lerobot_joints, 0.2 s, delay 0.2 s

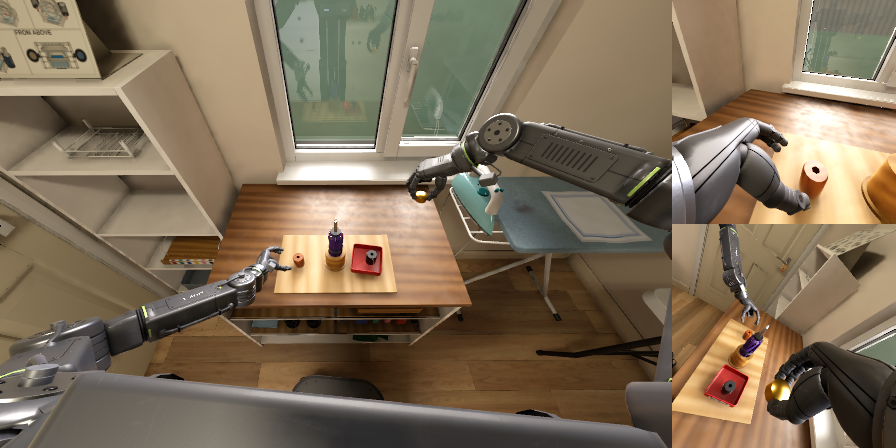R joints 94 49 -101 86 120 -54 -49, 557 -177 351, 0 1 -100, 26 97 0, 22, tips 12 21 104, 20 55 105, 5 56 105, -8 36 47, -18 35 42. L joints 18 50 -64 96 -26 -34 148, 491 211 86, 41 -58 -71, -81 -58 1, 62, tips 12 -2 104, 19 -77 106, 5 -77 105, -8 -34 56, -18 -33 50. Torso joints 878. Base. Head 5 52. Camera 129 6 762, 61 5 -79, 8 -100 0
{"right_j1.pos": 93.5, "right_j2.pos": 49.2, "right_j3.pos": -100.7, "right_j4.pos": 86.3, "right_j5.pos": 120.3, "right_j6.pos": -54.5, "right_j7.pos": -48.9, "right_grip.pos": 27, "right_thumb_x.pos": 12.0, "right_thumb_y.pos": 20.9, "right_thumb_z.pos": 104.5, "right_index_x.pos": 19.6, "right_index_y.pos": 55.0, "right_index_z.pos": 105.5, "right_middle_x.pos": 4.8, "right_middle_y.pos": 55.9, "right_middle_z.pos": 105.1, "right_ring_x.pos": -8.5, "right_ring_y.pos": 36.1, "right_ring_z.pos": 47.0, "right_little_x.pos": -18.3, "right_little_y.pos": 35.3, "right_little_z.pos": 42.5, "left_j1.pos": 17.7, "left_j2.pos": 50.4, "left_j3.pos": -63.8, "left_j4.pos": 95.6, "left_j5.pos": -26.0, "left_j6.pos": -33.7, "left_j7.pos": 148.1, "left_grip.pos": 77, "left_thumb_x.pos": 12.3, "left_thumb_y.pos": -1.7, "left_thumb_z.pos": 104.4, "left_index_x.pos": 19.5, "left_index_y.pos": -76.8, "left_index_z.pos": 105.7, "left_middle_x.pos": 5.2, "left_middle_y.pos": -76.7, "left_middle_z.pos": 105.0, "left_ring_x.pos": -8.3, "left_ring_y.pos": -33.6, "left_ring_z.pos": 55.6, "left_little_x.pos": -18.0, "left_little_y.pos": -32.9, "left_little_z.pos": 50.1, "t1.pos": 878.4, "forward.pos": 0.0, "left.pos": 0.0, "turn_left.pos": 0.0, "pan.pos": 4.6, "tilt.pos": 51.9}

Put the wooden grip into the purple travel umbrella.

{"right_j1.pos": 93.5, "right_j2.pos": 49.2, "right_j3.pos": -100.7, "right_j4.pos": 86.2, "right_j5.pos": 120.3, "right_j6.pos": -54.5, "right_j7.pos": -48.9, "right_grip.pos": 8, "right_thumb_x.pos": 13.4, "right_thumb_y.pos": 35.7, "right_thumb_z.pos": 100.5, "right_index_x.pos": 18.3, "right_index_y.pos": 46.5, "right_index_z.pos": 103.2, "right_middle_x.pos": 4.8, "right_middle_y.pos": 48.1, "right_middle_z.pos": 102.2, "right_ring_x.pos": -8.6, "right_ring_y.pos": 35.9, "right_ring_z.pos": 46.9, "right_little_x.pos": -18.0, "right_little_y.pos": 35.3, "right_little_z.pos": 42.4, "left_j1.pos": 18.1, "left_j2.pos": 46.3, "left_j3.pos": -63.6, "left_j4.pos": 90.8, "left_j5.pos": -28.2, "left_j6.pos": -32.2, "left_j7.pos": 148.1, "left_grip.pos": 68, "left_thumb_x.pos": 12.3, "left_thumb_y.pos": -6.7, "left_thumb_z.pos": 104.4, "left_index_x.pos": 19.5, "left_index_y.pos": -73.8, "left_index_z.pos": 105.7, "left_middle_x.pos": 5.2, "left_middle_y.pos": -71.6, "left_middle_z.pos": 105.0, "left_ring_x.pos": -8.3, "left_ring_y.pos": -33.5, "left_ring_z.pos": 55.1, "left_little_x.pos": -17.8, "left_little_y.pos": -32.9, "left_little_z.pos": 50.2, "t1.pos": 878.4, "forward.pos": 0.0, "left.pos": 0.1, "turn_left.pos": 0.0, "pan.pos": 4.5, "tilt.pos": 51.9}
